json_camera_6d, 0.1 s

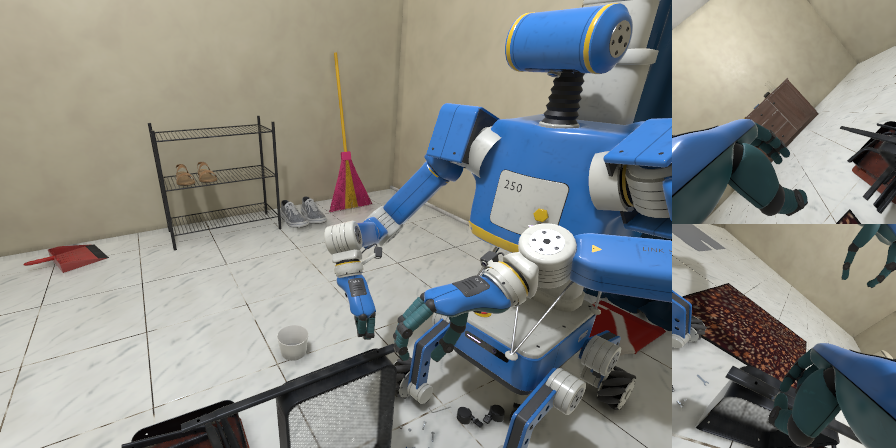R 61 249 860, 3 91 42, 22 40 -89, 0, tips 17 35 106, 19 54 108, 7 45 64. L 123 183 555, -40 88 25, 87 27 42, 50, tips 15 -15 124, 22 -79 125, 4 -80 125. Base. Camera 983, 0 -92 -40
{"right": {"position": [0.061, 0.249, 0.860], "rotation": [0.974, -0.119, 0.191, 0.223, 0.401, -0.889], "gripper": 0.000, "thumb": [0.017, 0.035, 0.106], "index": [0.019, 0.054, 0.108], "middle": [0.007, 0.045, 0.064]}, "left": {"position": [0.123, 0.183, 0.555], "rotation": [-0.303, -0.382, 0.873, 0.866, 0.272, 0.420], "gripper": 0.050, "thumb": [0.015, -0.015, 0.124], "index": [0.022, -0.079, 0.125], "middle": [0.004, -0.080, 0.125]}, "base": [0.000, 0.000, 0.000]}

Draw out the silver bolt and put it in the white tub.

{"right": {"position": [0.039, 0.257, 0.877], "rotation": [0.998, -0.052, 0.031, 0.050, 0.420, -0.906], "gripper": 0.000, "thumb": [0.018, 0.038, 0.104], "index": [0.019, 0.051, 0.107], "middle": [0.007, 0.045, 0.064]}, "left": {"position": [0.123, 0.183, 0.555], "rotation": [-0.303, -0.382, 0.873, 0.866, 0.272, 0.420], "gripper": 0.050, "thumb": [0.016, -0.015, 0.124], "index": [0.022, -0.079, 0.125], "middle": [0.004, -0.080, 0.125]}, "base": [0.000, 0.000, 0.000]}
